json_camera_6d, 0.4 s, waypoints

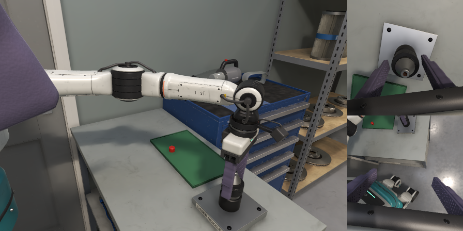R -81 -53 102, 9 64 76, 49 64 -60, 128. L 161 188 634, -3 90 43, -58 33 -74, 74. Base. Camera 533, 4 -90 -43
{"right": {"position": [-0.081, -0.053, 0.102], "rotation": [0.867, -0.426, 0.259, 0.491, 0.636, -0.596], "gripper": 0.128}, "left": {"position": [0.161, 0.188, 0.634], "rotation": [0.815, 0.275, -0.511, -0.579, 0.333, -0.744], "gripper": 0.074}, "base": [0.000, 0.000, 0.000]}

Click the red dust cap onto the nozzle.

{"right": {"position": [-0.081, -0.053, 0.102], "rotation": [0.867, -0.426, 0.259, 0.491, 0.636, -0.596], "gripper": 0.128}, "left": {"position": [0.161, 0.177, 0.628], "rotation": [0.999, 0.037, 0.003, -0.013, 0.431, -0.902], "gripper": 0.074}, "base": [0.000, 0.000, 0.000]}
